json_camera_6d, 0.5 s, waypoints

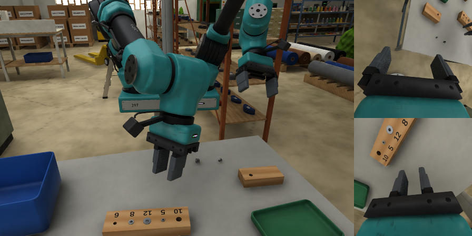R -19 106 499, -17 97 18, -80 -24 56, 29. L 240 -85 715, -1 95 -31, -93 -12 -35, 94. Camera 369, -1 -90 -43
{"right": {"position": [-0.019, 0.106, 0.499], "rotation": [-0.582, 0.050, -0.812, -0.796, -0.243, 0.555], "gripper": 0.029}, "left": {"position": [0.240, -0.085, 0.715], "rotation": [0.371, -0.281, -0.885, -0.929, -0.123, -0.350], "gripper": 0.094}}

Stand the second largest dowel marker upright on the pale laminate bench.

{"right": {"position": [0.029, 0.074, 0.588], "rotation": [-0.947, 0.046, -0.318, -0.309, -0.403, 0.861], "gripper": 0.029}, "left": {"position": [0.240, -0.085, 0.715], "rotation": [0.371, -0.282, -0.885, -0.929, -0.123, -0.350], "gripper": 0.094}}
